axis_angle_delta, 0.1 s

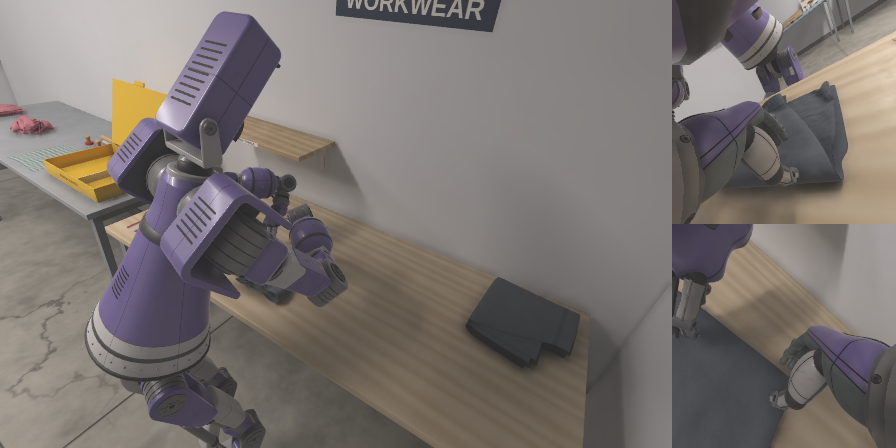R 446 124 856, -13 -5 -99, 91 38 -14, 45, tips 15 17 124, 21 77 125, 4 77 125, -13 78 122. L 392 286 851, -10 -7 -99, 80 59 -12, 46, tips 15 -17 124, 21 -77 125, 4 -77 125, -12 -78 122. Base. Camera -180 -687 1639, 58 62 -53, 76 -65 7

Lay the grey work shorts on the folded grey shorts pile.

right position: -0.2 0.6 -0.4; rotation: 0.00 0.00 -1.00 1.5; gripper: 4.6; thumb: 0.0 0.0 0.0; index: 0.0 0.0 0.0; middle: 0.0 0.1 0.0; ring: 0.0 0.0 0.0
left position: 0.2 0.2 -0.3; rotation: -0.12 0.09 -0.99 4.6; gripper: 4.6; thumb: 0.0 0.1 0.0; index: 0.0 0.0 0.0; middle: 0.0 0.0 0.0; ring: 0.0 0.0 0.0
base: 0.0 0.0 0.0
